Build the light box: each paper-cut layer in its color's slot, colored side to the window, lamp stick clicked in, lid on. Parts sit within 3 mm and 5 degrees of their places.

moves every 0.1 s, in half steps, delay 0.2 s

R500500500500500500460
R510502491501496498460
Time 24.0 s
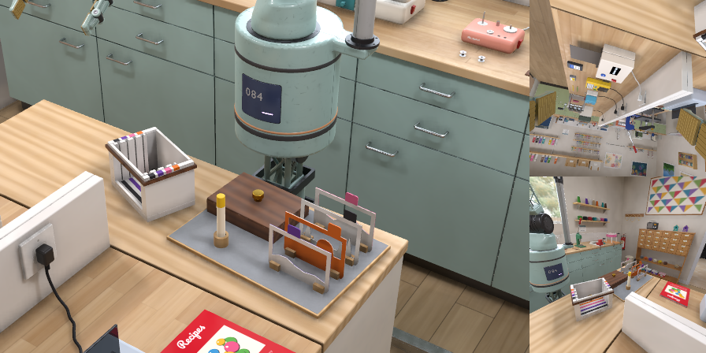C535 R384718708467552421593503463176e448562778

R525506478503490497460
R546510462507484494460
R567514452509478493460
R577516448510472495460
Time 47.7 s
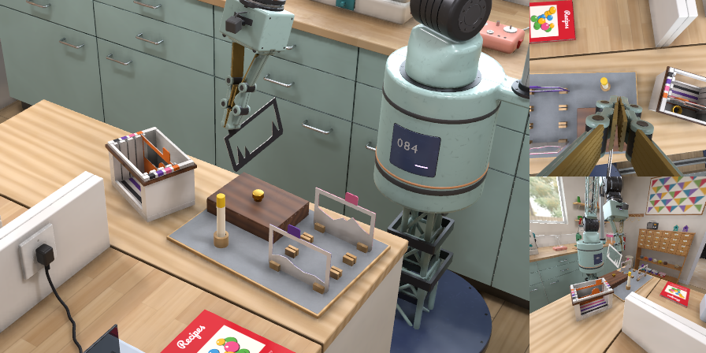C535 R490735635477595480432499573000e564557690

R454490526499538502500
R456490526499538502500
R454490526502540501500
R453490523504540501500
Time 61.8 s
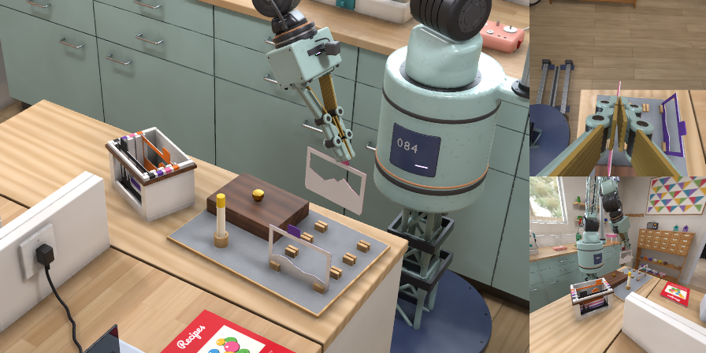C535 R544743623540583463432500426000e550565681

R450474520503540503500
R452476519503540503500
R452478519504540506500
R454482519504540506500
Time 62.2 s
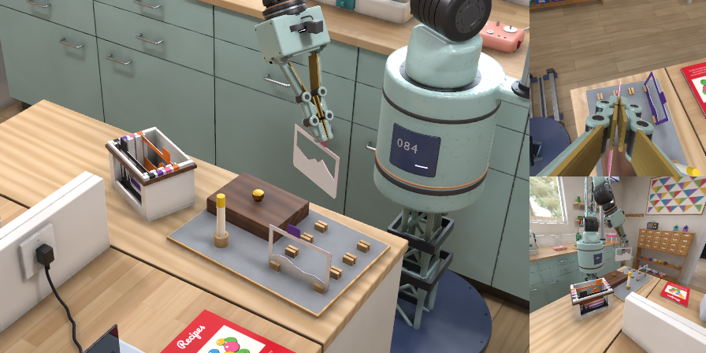C535 R533736627529584454415501447000e556560692

R454482521504540508500
R452484520504540508500
R452484519504538508500
R452484519503538510500
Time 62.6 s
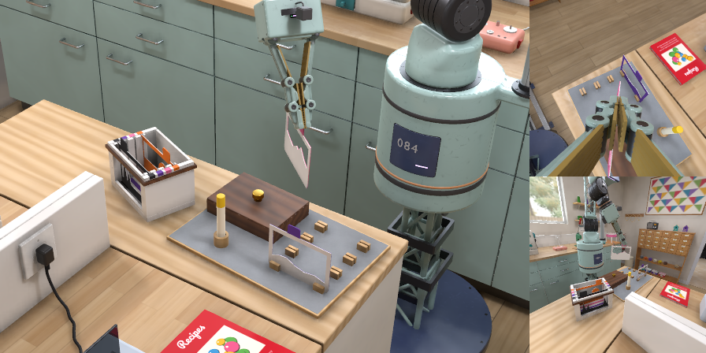C535 R523731632512585449403499474000e564556699

R450484520502538511500
R452484520502538511500
R452484520500538511500
R452482519501538509500
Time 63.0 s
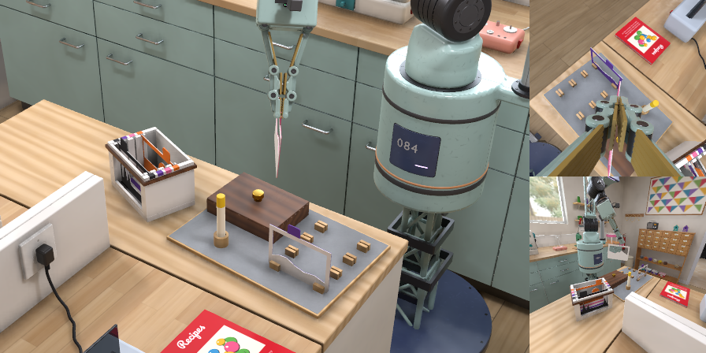C535 R513728635494586450400494502000e571553703

R452484519499538508500
R453484517500536506500
R455484517498536506500
R457484518497538503500
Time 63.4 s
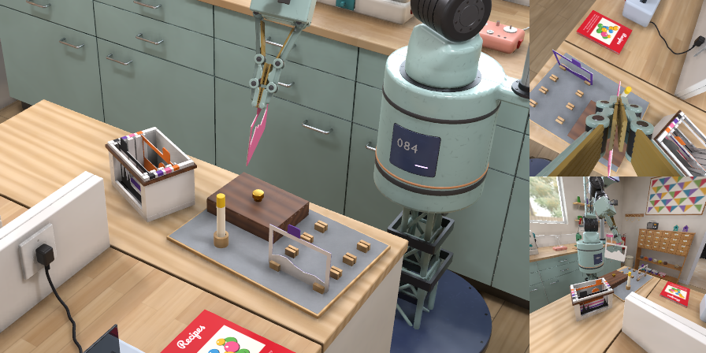C535 R503725640476585453405489529000e577551706

R460484517493540502500
R461484518491538501500
R461484518489538500500
R462484516487538500500
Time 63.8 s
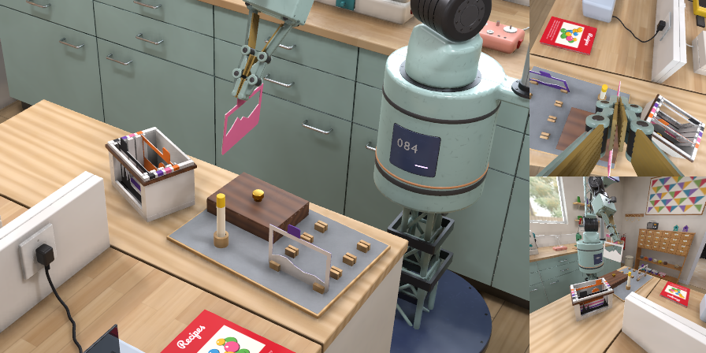C535 R494722643463583459416489554000e580550706

R462484516487538500500
R464484516489536500500
R465486515489536500500
R467486515489534502500
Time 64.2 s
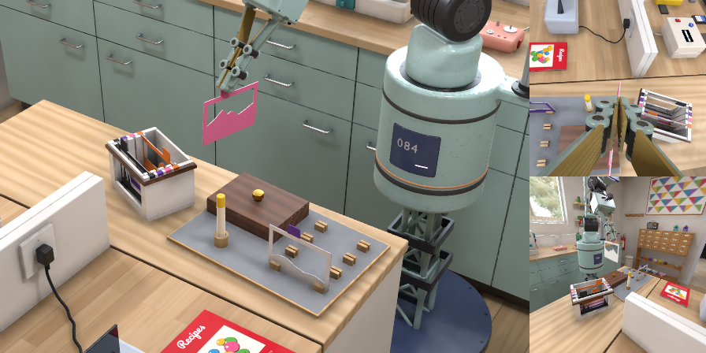C535 R486719647453580463434496575000e580550706

R465488515489534502500
R465486515488534504500
R465488515490534505500
R464488516492534504500
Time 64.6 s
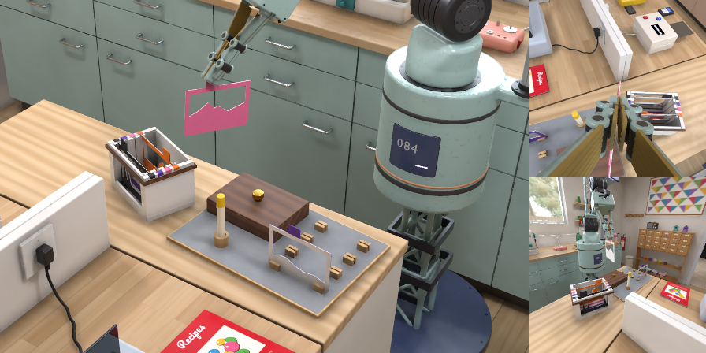C535 R479716650445578469455504589000e580550705

R464488516492534504500
R467490515494534504500
R467490515496534505500
R466490517498534506500
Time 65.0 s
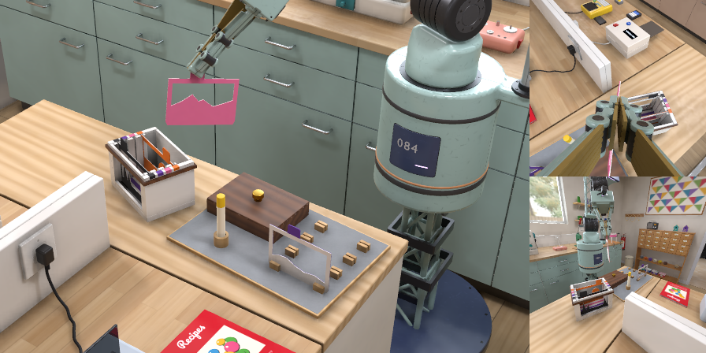C535 R472714652438575477475509596000e579551704

R464490516499534504500
R464492516499536504500
R461494518499538502500
R461496518502540501500
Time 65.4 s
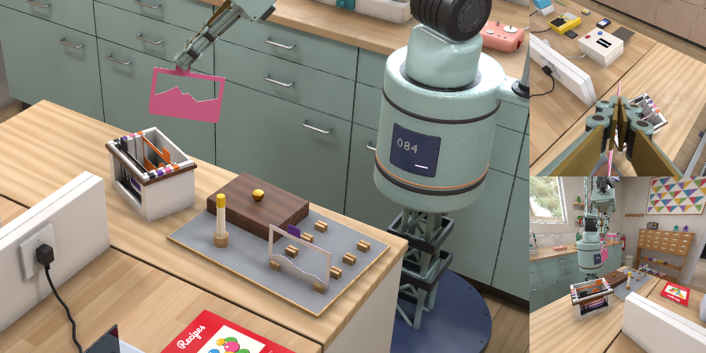C535 R464711656432573492501512599000e577552699

R459498519503540499500
R459502519503540497500
R459506519502540494500
R461512518500540494500
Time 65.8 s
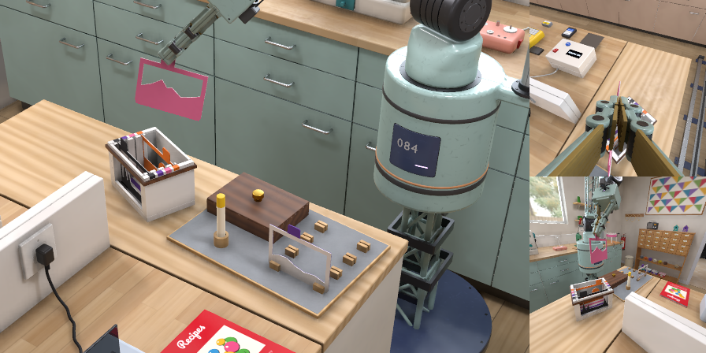C535 R456710660433573511528512595000e571555693

R462518516500540494500
R465528515501538492500
R469536514500538489500
R472546513500536489500
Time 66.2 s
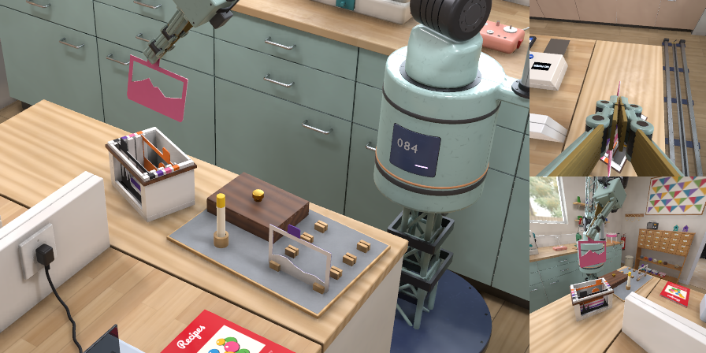C535 R449712663441576527552510585000e560560685

R476558512500534489500
R482564508499528491500
R487564506500520494500
R495550502499512497500
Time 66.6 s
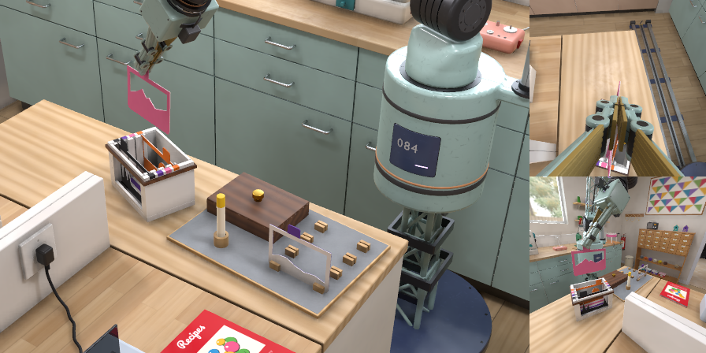C535 R442722666460582542576503565000e544569677

R497536501500506500500
R502516501
hold
hold
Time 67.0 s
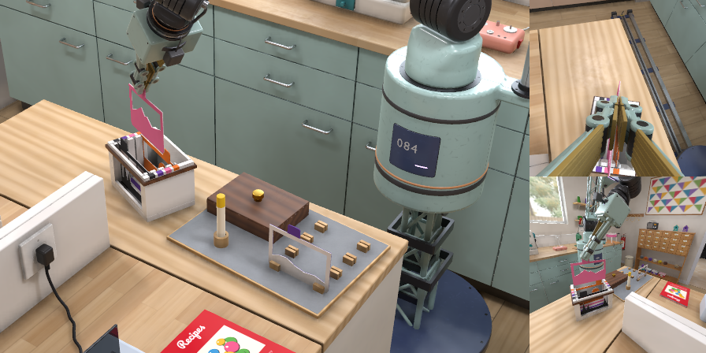C535 R440733667468582547583500556000e534577671

hold
R500512500501500498500
R500526500
R498538499
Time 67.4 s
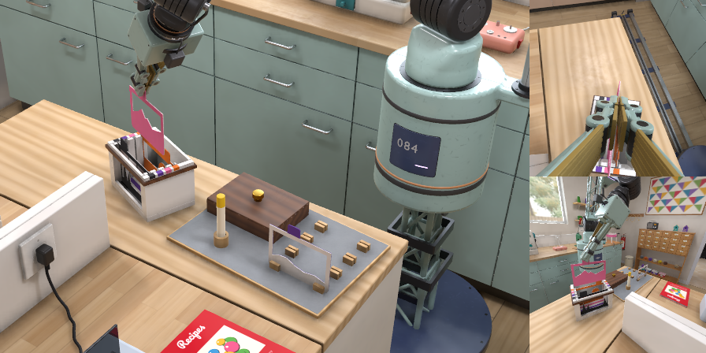C535 R440734667468583546583501556000e534577671

R500542500
R500546500
R500552500
R500560500498500499500
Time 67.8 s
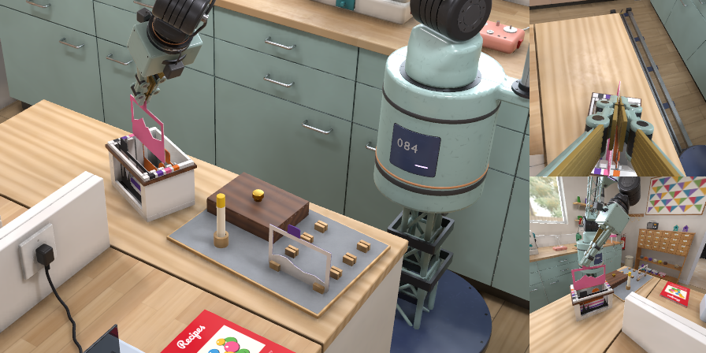C535 R440741667469582547583499556000e530580669

R500570500
R501570498
R501566498
R502556501
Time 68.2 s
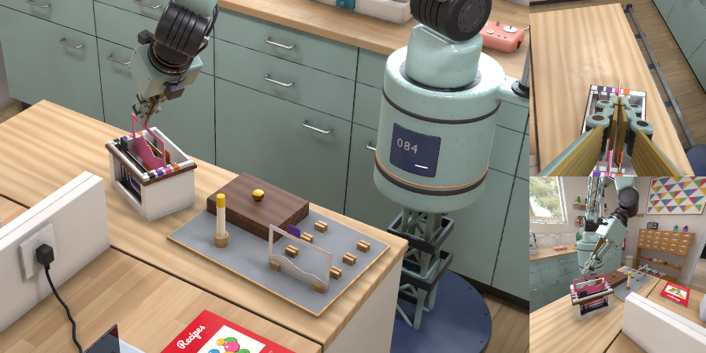C535 R440752667469583547583500556000e523587664

R500544500
R502528501
R500514500
hold
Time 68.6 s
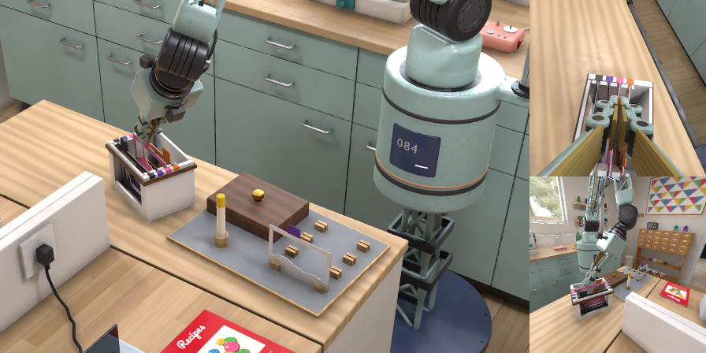C535 R440765667469583547583499556000e517594660

R500502500
hold
hold
R500502500500500500516
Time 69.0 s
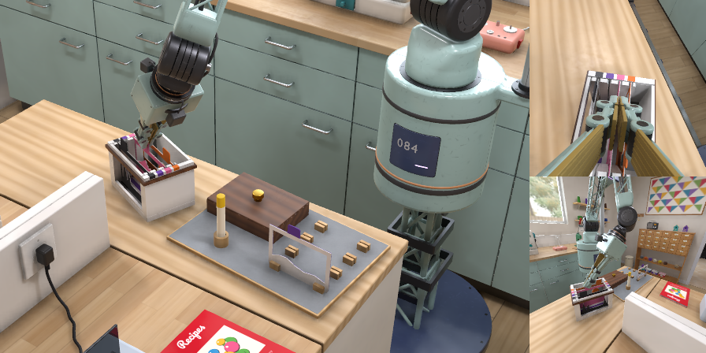C535 R440768667469583547583500556000e516595660

hold
hold
R499500502498500499500
hold
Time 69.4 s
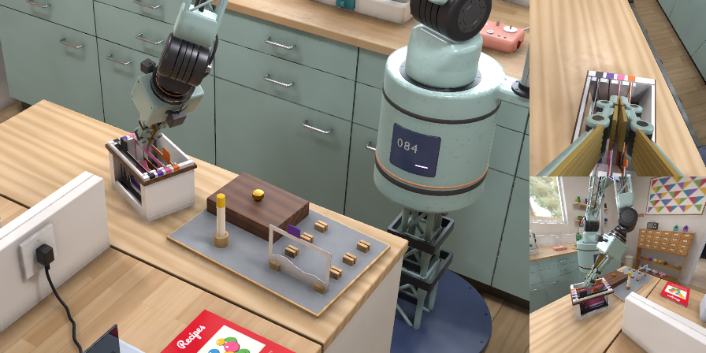C535 R440768667468582547583500556003e516595659

R502500501
R501494498
R500478500
R506460496500498500500
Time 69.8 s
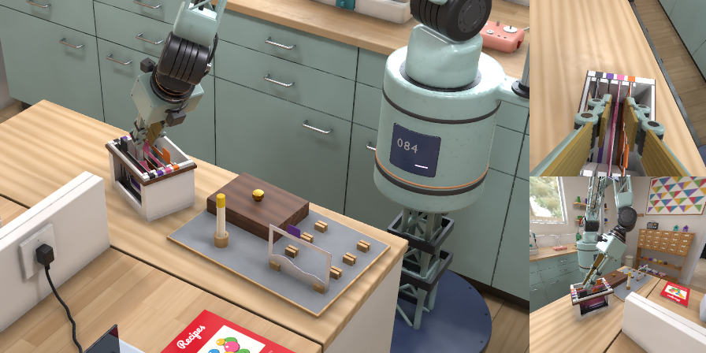C535 R440768667469583546583500556022e516595660

R516446485499492502500
R528448472499484502500
R537464463501474503500
R539484463502466501500
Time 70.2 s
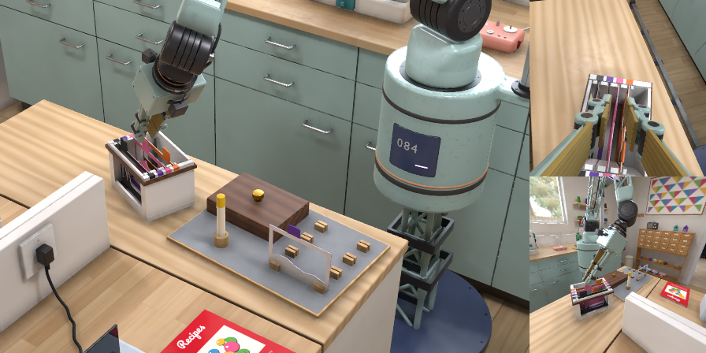C535 R442761666467583545581501558022e521590662

R537492465503462499500
R533494470503462499500
R530496471503462499500
R528498472503462499500
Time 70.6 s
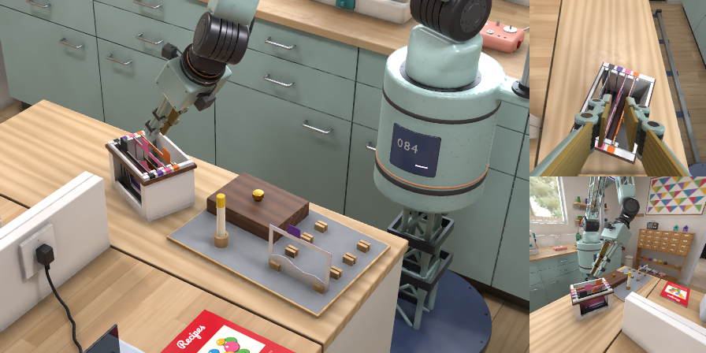C535 R449755658456582537566501575022e532583661

R527498474501460498500
R527498474501460498500
R526498476501462498500
R527498474501462498500
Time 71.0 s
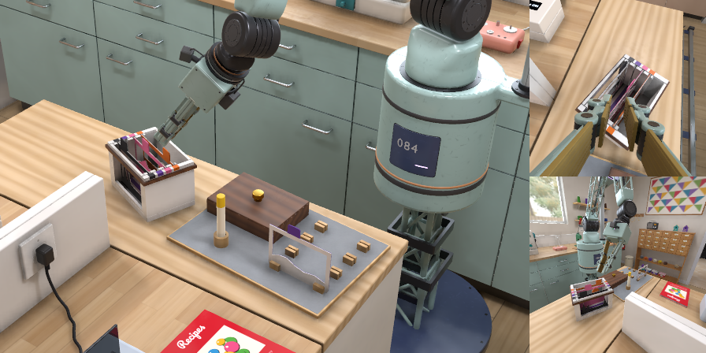C535 R455754652447581525541499591022e538578662

R526500476501460498500
R526500476499460497500
R526500476500462496500
R526498476501462496500
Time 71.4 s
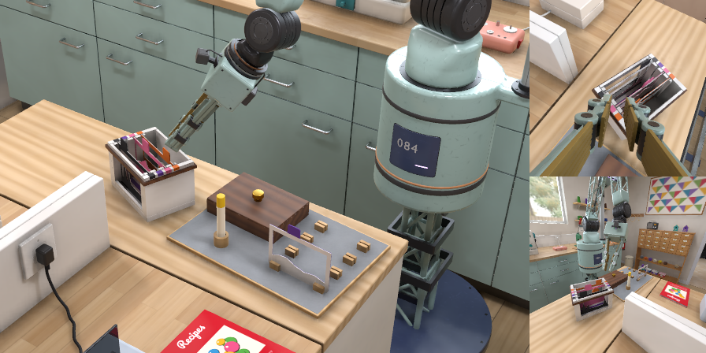C535 R461754647442581510514497599022e542575664

R524500475501460498500
R524500475499460497500
R527500474500460496500
R527498474500460496500
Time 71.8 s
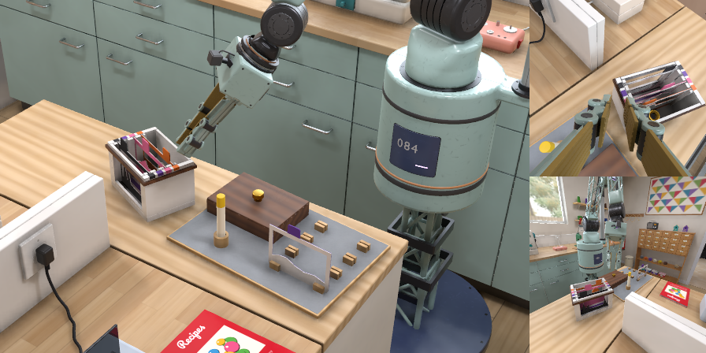C535 R466754642442582497489496599022e544573668

R525498473499460497500
R524498475497460497500
R527500474497460497500
R524500475497460497500
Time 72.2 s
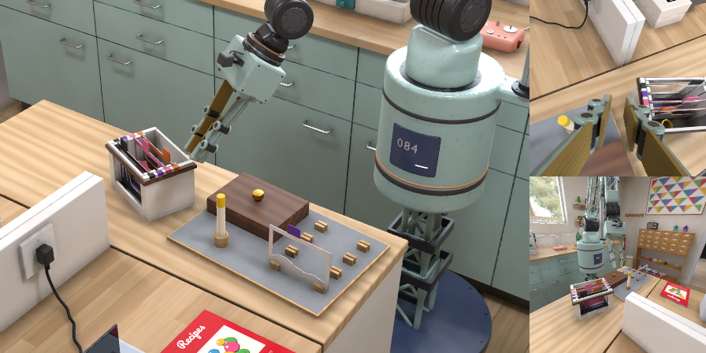C535 R472754636447583482461495592022e544571672

R525500473496460499500
R524500475496460499500
R527500474496460499500
R527500474496460499500
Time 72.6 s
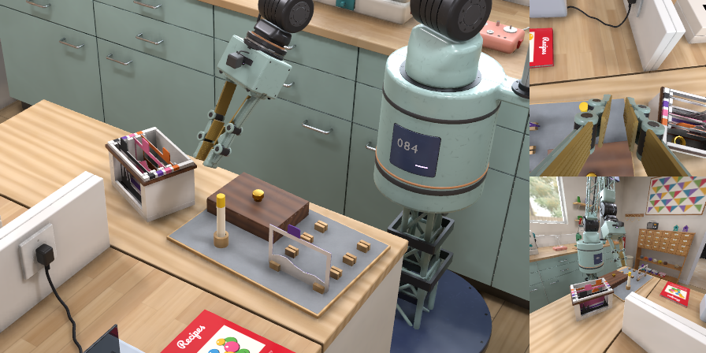C535 R478754630456583466434496575022e542570677

R525500473497460497500
R525498473497460497500
R524500475496460499500
R525500473494460498500
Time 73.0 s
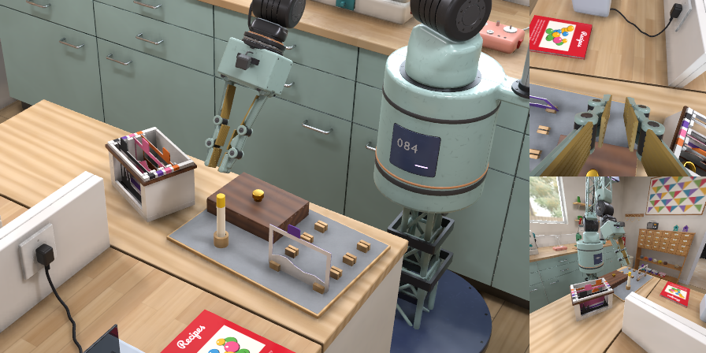C535 R484754625468583454415496553022e540570680

R524500475494460498500
R524500475494458498500
R524500475496458499500
R525500473496460499500
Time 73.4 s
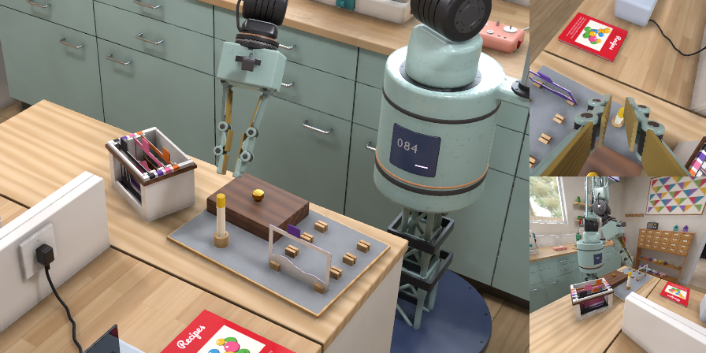C535 R490754620483582446404497527022e536571682

R524498475497460497500
R524500475499460497500
R524500475498460499500
R527500474498460499500
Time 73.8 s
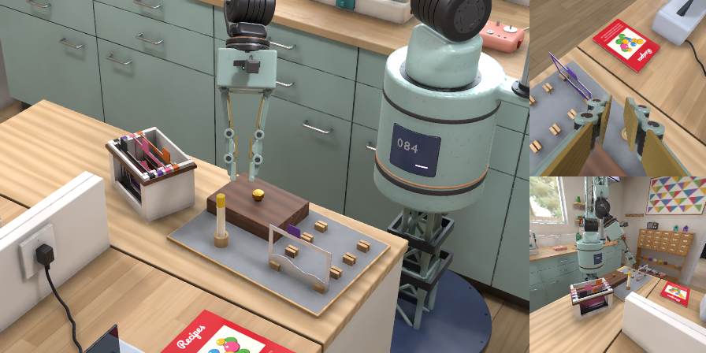C535 R496753614500581442400498497022e532574682

R526500476498460499500
R526500476500460500500
R527500474500460500500
R529500473501462498500
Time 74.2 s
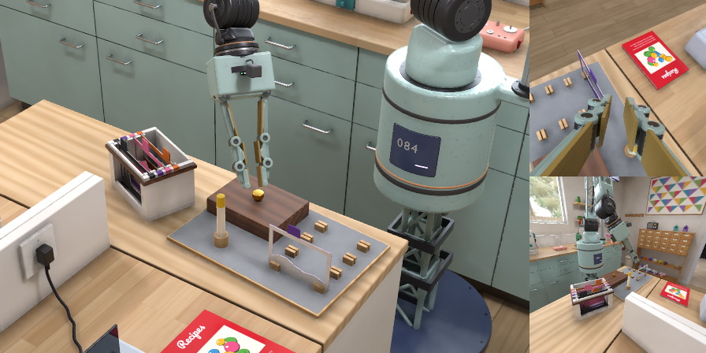C535 R501753609516581444405498468022e530577679

R529502473503462499500
R533502470502460501500
R536502466502460501500
R539504463501466498500
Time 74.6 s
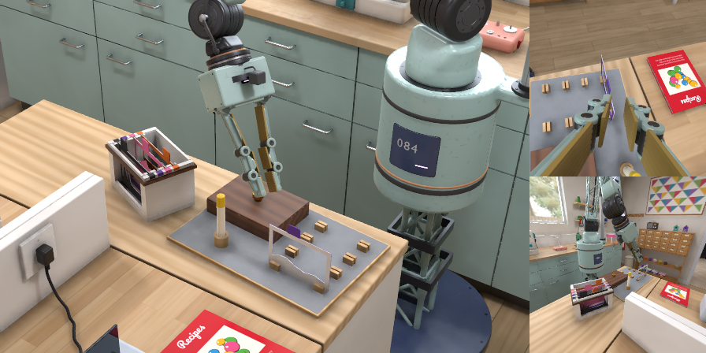C535 R507754604531582453418498443022e528580672

R539504463501474498500
R535506468501482498500
R525508478501490498500
R513508488
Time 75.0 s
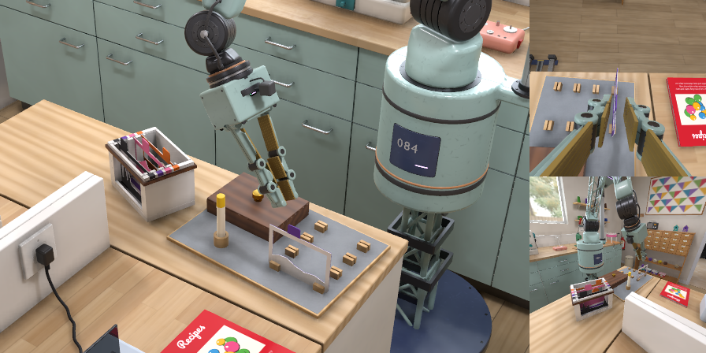C535 R514754597541583462434499425022e530583663

hold
hold
hold
hold
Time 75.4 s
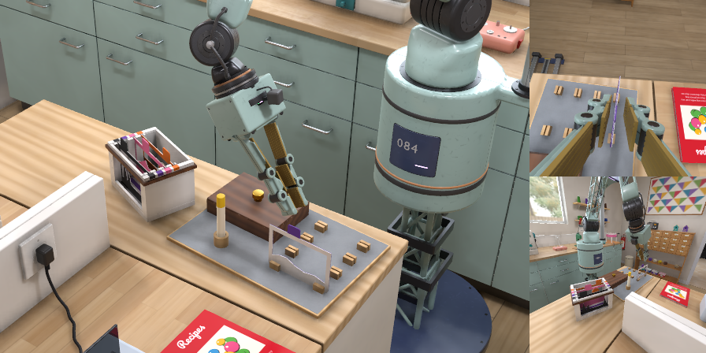C535 R519756593544583466439500421022e530584659

R499512497
R499528497
R499542497
R500546500
